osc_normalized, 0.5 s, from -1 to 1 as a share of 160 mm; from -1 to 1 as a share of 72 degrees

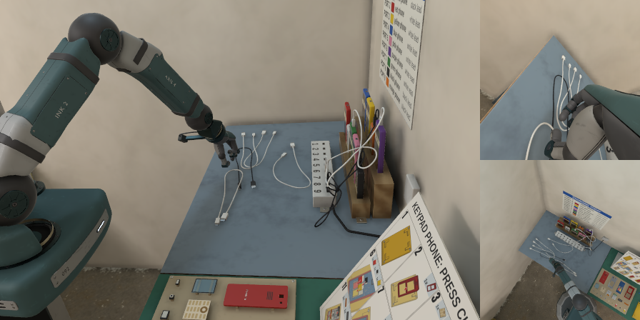R 344 565 33, 17 -4 -99, 25 97 0, 9, tips 18 30 107, 18 64 108, 6 43 74. Base. Camera 601 -485 606, -19 87 -46, 98 16 -11

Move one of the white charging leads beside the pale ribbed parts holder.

[0.007, 0.046, -0.088, -0.011, -0.047, 0.062, 0.93, 0.000, 0.031, -0.012, 0.007, -0.035, -0.012, 0.001, 0.005, -0.014, 0.000, 0.000, 0.000]
